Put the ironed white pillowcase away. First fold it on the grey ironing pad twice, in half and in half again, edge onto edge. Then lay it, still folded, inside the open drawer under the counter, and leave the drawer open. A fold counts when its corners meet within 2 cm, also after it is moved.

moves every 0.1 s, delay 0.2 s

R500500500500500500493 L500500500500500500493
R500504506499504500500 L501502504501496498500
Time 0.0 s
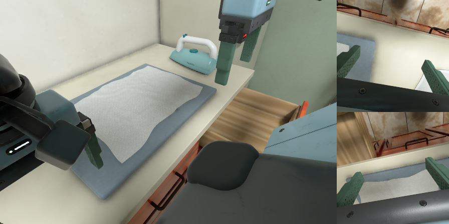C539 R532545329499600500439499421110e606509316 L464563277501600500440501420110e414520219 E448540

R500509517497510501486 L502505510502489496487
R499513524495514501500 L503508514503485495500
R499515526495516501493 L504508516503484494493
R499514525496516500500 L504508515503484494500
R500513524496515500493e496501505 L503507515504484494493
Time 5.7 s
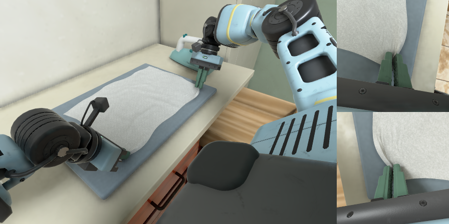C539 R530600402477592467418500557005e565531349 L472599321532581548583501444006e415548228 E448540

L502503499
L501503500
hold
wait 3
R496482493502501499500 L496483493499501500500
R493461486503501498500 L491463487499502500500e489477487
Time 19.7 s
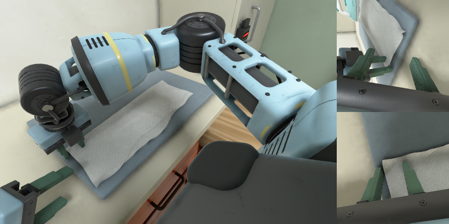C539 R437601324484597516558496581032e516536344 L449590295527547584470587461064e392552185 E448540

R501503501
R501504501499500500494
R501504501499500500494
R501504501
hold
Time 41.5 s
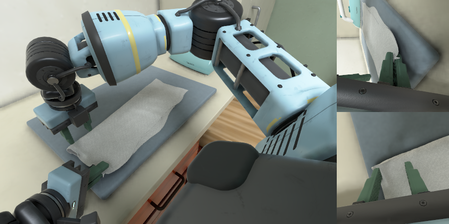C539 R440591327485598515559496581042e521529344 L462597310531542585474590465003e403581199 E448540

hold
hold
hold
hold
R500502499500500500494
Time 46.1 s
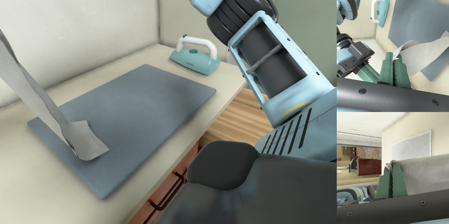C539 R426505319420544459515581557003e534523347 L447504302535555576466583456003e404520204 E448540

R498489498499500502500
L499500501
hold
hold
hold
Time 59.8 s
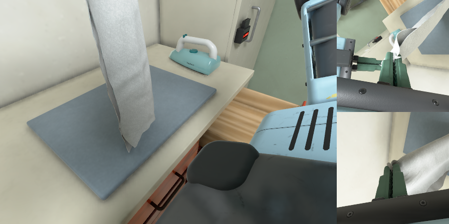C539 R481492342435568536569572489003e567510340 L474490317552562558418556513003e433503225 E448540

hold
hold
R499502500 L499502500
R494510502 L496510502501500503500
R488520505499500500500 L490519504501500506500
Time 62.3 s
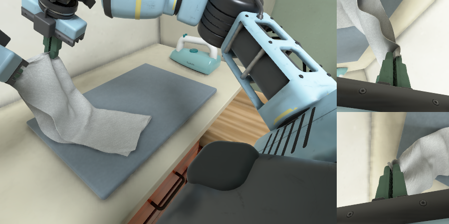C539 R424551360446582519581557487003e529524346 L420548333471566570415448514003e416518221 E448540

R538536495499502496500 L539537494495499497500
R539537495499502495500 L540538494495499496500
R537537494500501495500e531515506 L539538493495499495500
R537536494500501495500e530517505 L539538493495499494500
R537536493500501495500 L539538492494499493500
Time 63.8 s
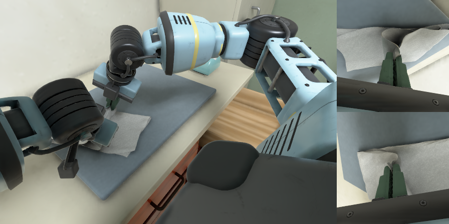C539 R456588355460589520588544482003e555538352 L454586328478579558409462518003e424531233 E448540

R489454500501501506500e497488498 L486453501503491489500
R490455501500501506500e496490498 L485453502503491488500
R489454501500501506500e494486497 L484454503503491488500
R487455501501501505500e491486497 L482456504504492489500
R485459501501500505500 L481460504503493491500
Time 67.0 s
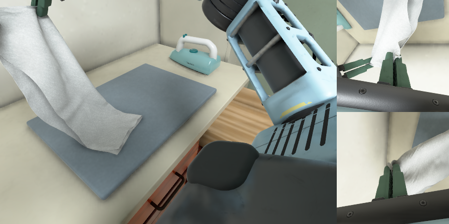C539 R428525360440576524575564482003e531515343 L423522334509574566406529480003e427516229 E448540

R507494498 L506494499502501483500
R506494498 L506494498502501483500
R506494498 L506494498502501483500
R506494498 L506494498502501483500
R507494498 L506494499502501483500
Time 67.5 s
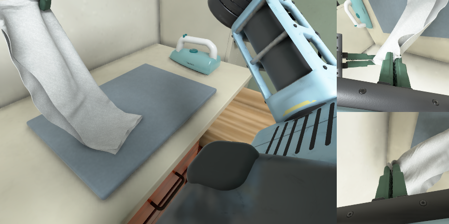C539 R432521359440576524575564482003e533514343 L426520334533565569420558484003e425519229 E448540

R507495499 L506494499502501483500
R507495499 L506493498502501483500
R506495499 L505493498502501484500
R503496499 L503496499501501490500
hold
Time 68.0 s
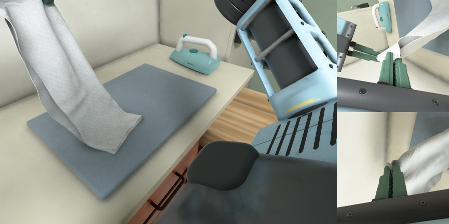C539 R435518358440576524575564482003e536513342 L429516333552549570442580488003e421525229 E448540

hold
hold
R500500500
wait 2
R499501500 L499501500500500501500
R494507502 L494507501499499507500
R488515503500500499500e489508502 L489514502498499514500
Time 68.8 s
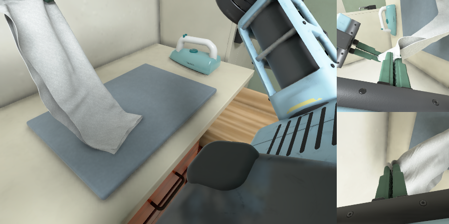C539 R436518358440576524575564482003e536512342 L430515333555545570447584488003e421526229 E448540

R486518504500500498500 L486517503498499518500
R485519504 L485517504498498518500
R485517503500500499500 L486517503498498518500
R486517503500500499500 L486517503498498518500
R486518504500500499500 L486517503498499518500
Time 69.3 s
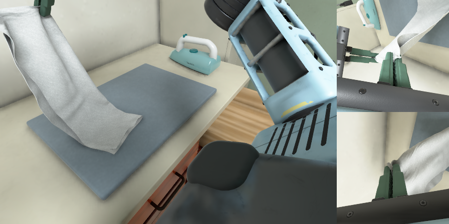C539 R429526359442578524576563482003e532515343 L424523334539560569427566484003e422524229 E448540

R486519504499500498500 L488517503498499518500
R488518503 L490517502498499518500
R490517502500500499500 L490517502498500518500
R492517502500500499500 L492517502498502518500
R495518502e494510503 L493516502498503518500
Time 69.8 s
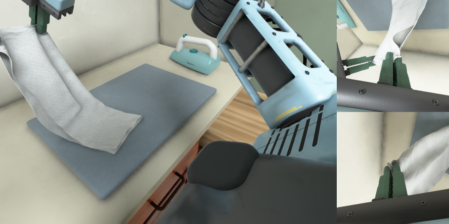C539 R422535361444579523578560482003e525518342 L417533336515572567409537481003e422524229 E448540

R496518502500500498500 L494517501498503518500
R496518502 L495517501498503518500
R495518502499500499500 L496517501498503517500
R496518502499500499500 L497516501498503517500
R498519502500500498500 L500517501498503517500
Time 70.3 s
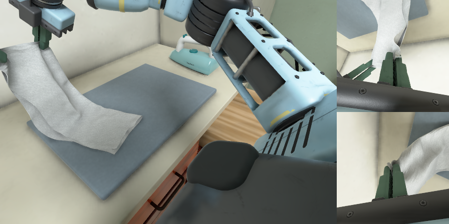C539 R419545362446581523579558482003e523522343 L414542337493576564401504485003e421524228 E448540

R501521501500500498500 L504519500497503515500
R515527498499500497500e514511508 L516527498497503509500
R530536496499500496500e527514513 L528536496497503503500
R538540496499500495500e533517514 L535540495496504500500
R538539495499500495500 L537538495496504500500
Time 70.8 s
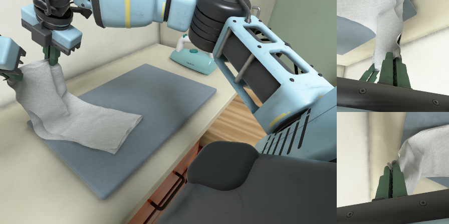C539 R423558362449583522582554481003e524525345 L418554336479576561402480491003e420525228 E448540

R538540494499500495500 L538540494496504499500
R538539494499501496500 L536538494497504498500
R538538494500501496500 L534534495498504495500
R538539493502501495500e529515504 L532531496498503494500
R535536493502501496500e527517503 L528527496498503494500
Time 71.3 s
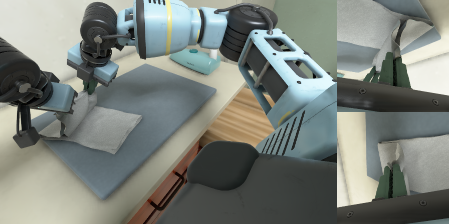C539 R443579359456587522585548480003e542533350 L437575334484580558402481499003e419532229 E448540

R531531494501501497500 L524523497499502495500
R525524495 L518517498500501497500
R519518496 L512511499
R510510498 L506505499
hold
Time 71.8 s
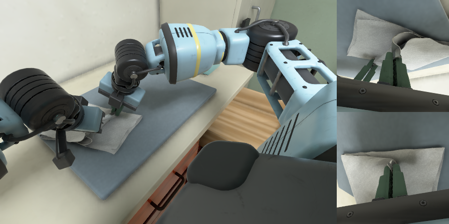C539 R459596356461589524587544480003e556541352 L450587332493582557401490503003e420539232 E448540

R500501500 L499500500
hold
hold
hold
R503500501 L502500500
R505501501500500499510 L504501500
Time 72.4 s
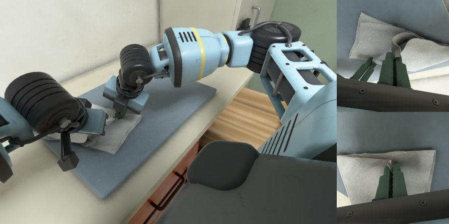C539 R461597355461589524588544480003e558542352 L451588332493582557401490503003e420540232 E448540

R506499501
R504497500500500500521
R503496499
R504495498 L499500500500500499500
R511490495496499496500 L499500500502499497500
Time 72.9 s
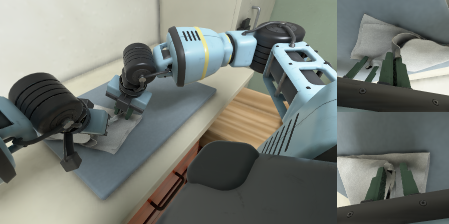C539 R463597356461589524588543480025e560541351 L452589332493582557401490503003e421540233 E448540

R518485491492498492500 L498500499505498494500
R517486487489498490500 L498500498507497492500
R511491484487499490491 L498501498507497491500
R502497483486501491500 L498501499506498492500
R496502482486503492487e481499502 L497500500505497493500
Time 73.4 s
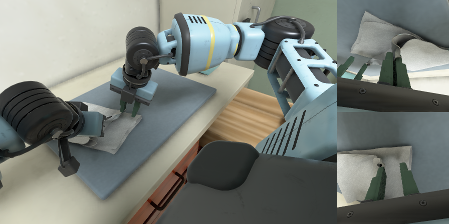C539 R470591351471595512592531477025e563539351 L451588332498578563400499499003e417542230 E448540

R493506480485503492500e478502502 L498499499505497493500e491506491
R492506479485503492497e478502502 L498499498506498493500
R491505480486503493500e477500501 L498498499506498493500
R492507481487503493500e480503501 L498502499505497493500
R495503489491502495500 L498500500504498496500
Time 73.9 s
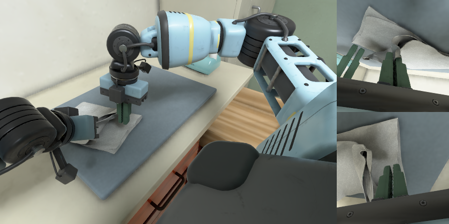C539 R468592341486598487594509468004e553538351 L450588331505570571401512495003e411546224 E448540

R498501496
L501500500500500500500
hold
R499501500
R495507496
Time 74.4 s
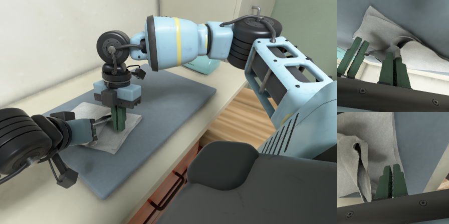C539 R466594337492597477594500465004e547539352 L449588331507567574402518493003e409549222 E448540

R492514493
R494516494e493499500
R497514498e497498500
R498508498500501501500e498498501
R497503496500502500500
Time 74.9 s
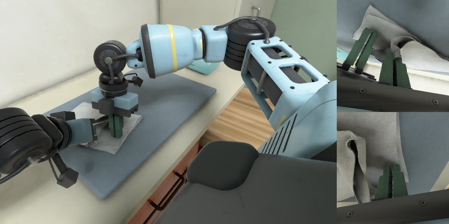C539 R464600335492597477594500465004e545539352 L449589331507567574402518493003e410550222 E448540

R496502494500503500500
R496502494500503500500
R498502496
hold
hold
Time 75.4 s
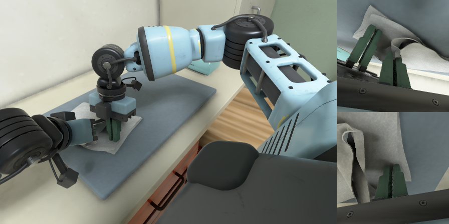C539 R462601333490597477592500461004e543538351 L449589331507567574402518493003e409549222 E448540

R500495500
R502488502
R511483513500499500500
R520483523500498500500
R516490518 Le500512500
R506497507 Le501525500
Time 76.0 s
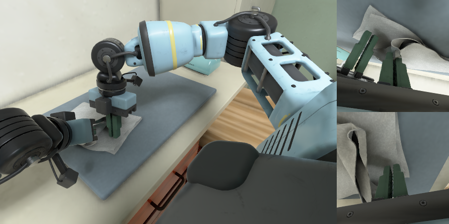C539 R464596335491597477592500461004e546537351 L449589331507567574402518493003e410549222 E448540

Le502531500
R499499500 L499499500e504530500
Le506530501
R500499501 Le508528501
R508496511500499500500
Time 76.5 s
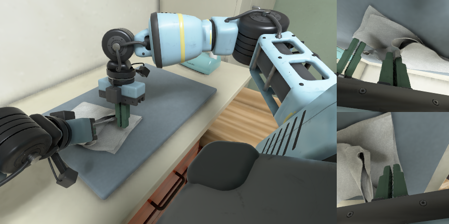C539 R468593340491597477593500463004e550536351 L449588331507567574402518493003e411561222 E448540

R518489525500498500500e516502500 Le503507501
R518489526502497501500 L502503500497502505500
R510494519504497502500 L506505499494504511500
R504496514505497502500 L506504498493505513500
R502497513505498502500 L506506497492506513500
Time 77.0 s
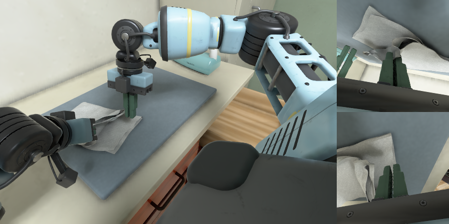C539 R473590347491597478594501465004e554536351 L450589331506569572401515494003e413568223 E448540

R502496514505498502500 L506506498492506514500
R502496514505497502500 L507505498492506514500
R501498513504498502500 L507506498491506514500
R500499510503499501500 L508507498491506513500
R500500508 L509507498492506513500
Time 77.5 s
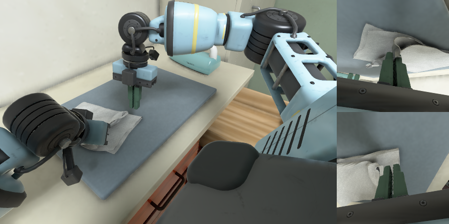C539 R474588355488598486595508470004e557535351 L453591330495578562401490505003e418559230 E448540

R499500507 L510508497492506514500
R499500507 L510508497492506514500
R500500506 L510507497493505513500
R500500504 L507505498495503509500
L503502499
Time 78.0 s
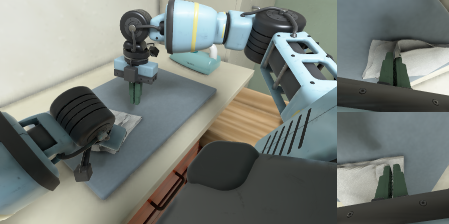C539 R474587360487598489595510471004e557535351 L458596329480584550408467519003e426553237 E448540

hold
hold
R500500500500500501500
L500500500500501500508
L502500500500501499500
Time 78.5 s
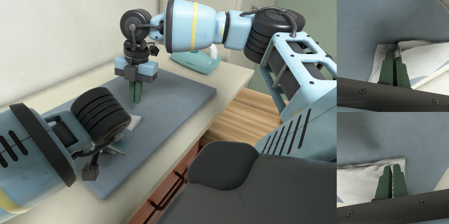C539 R474587361487598489595510471004e557535351 L460597328475585547411461523003e429551239 E448540

L503499499500500498511
L505498499500500497500
L505498500501501497500
L508498499501501493500
L511497497501501487500
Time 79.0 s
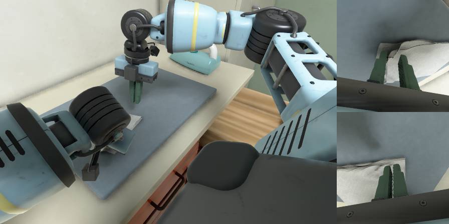C539 R474587361486598489595510471004e557535351 L461596328477585547410463524021e429552239 E448540

L510492492502499485500e487512490
L506486488504496486505
L500483485506494487500
L494483482507492489518
L486485480507490491500
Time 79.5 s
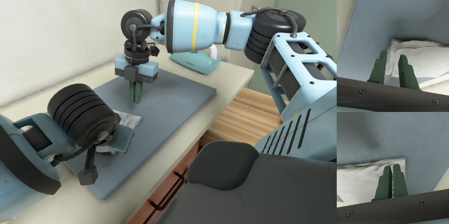C539 R474588361486598489595510471004e557535351 L465593325495586551404481522022e423556235 E448540

L480489480507489493500
L484494486505492496500
hold
hold
hold
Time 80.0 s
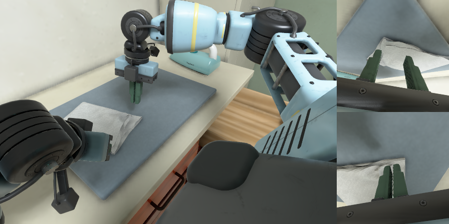C539 R474588361486598489595510471004e557535351 L459586315498579561400494504040e412559224 E448540

R491503485498500498500e492503501
R483507471497500497500
R479509465496499497500
R480508465496500497500
R480508465496500497500
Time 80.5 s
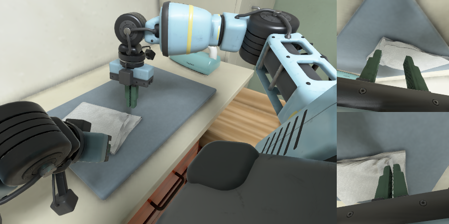C539 R471589355488598486595508471004e553536351 L459586315498579561400494504040e412559224 E448540

R481509467496500497500e476501499
R486512476497500498500e483507500
R493515486e489506500
R497516494e496506501
R499515497
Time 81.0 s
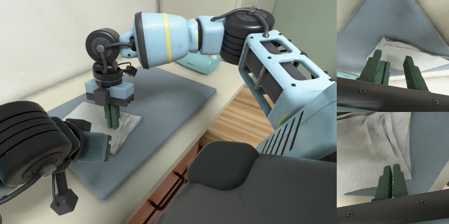C539 R461594338494598480596500471004e541536351 L459586315498579561400494504040e412559224 E448540

R500510497499500500500
R500504495
R500500493
R500501493
R500501496
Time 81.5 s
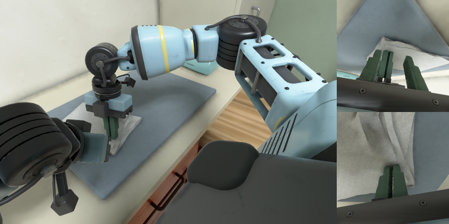C539 R460601335494598479596500471004e540538351 L459587315498579561400494504040e412559224 E448540

hold
hold
hold
R502501498
R504499497
R504492499
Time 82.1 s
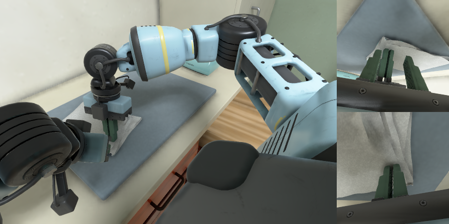C539 R460601333494598479596500471004e539538351 L459587315498579561400494504040e411559224 E448540

R504486503
R508483515502500500500
R515485527504500499500
R520489534504500498500e517500501
R521492535504500498500
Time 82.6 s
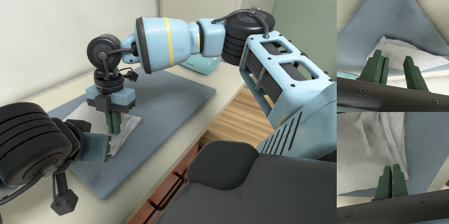C539 R464595337494598481596500471004e543536351 L459586315498579561400494504040e412559224 E448540

R518499532
R515503526
R509504515
R503501505
hold
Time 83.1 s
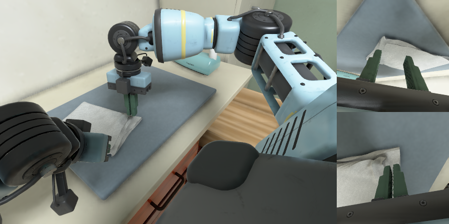C539 R473593353496599485596500471004e551536351 L459586315498579561400494504040e412559224 E448540

hold
R498503493498500493507
R497507487496500487510
R496510486496500486500
R498511490497500490500
R500512495499500495500e489506500
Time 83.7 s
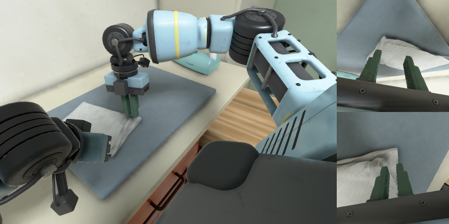C539 R472595351505598483595490471014e546535351 L459586315498579561400494504040e411559224 E448540

R501512498e495507501
R500508500e500506501
R500502500500500500500e501501500
R500501500
hold
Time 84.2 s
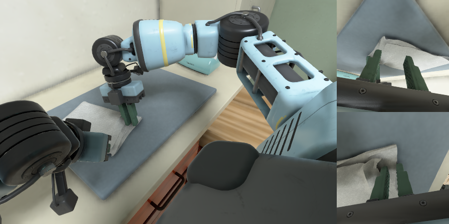C539 R472600348514597480594480472014e540537351 L459586315498579561400494504040e412559224 E448540

hold
R501501502
R501501504
R501501506
R501501505
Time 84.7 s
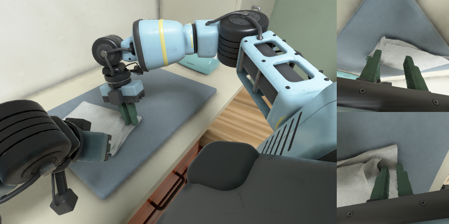C539 R472599348515597480594480472014e540537351 L459585315498579561400494504040e412559224 E448540

R501501503
hold
hold
L501506514495503499488
L502513527490506498476
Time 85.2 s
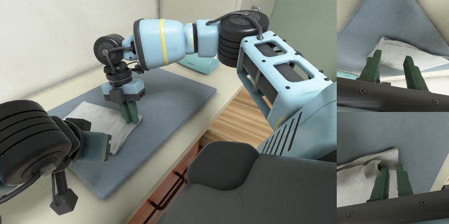C539 R473599350514597480594480472014e540537351 L459586315498579561400494504040e412559224 E448540

L503515532489508498500
L502515530489508499494
L501516522492506499500
L501517514495504499500
L500517506
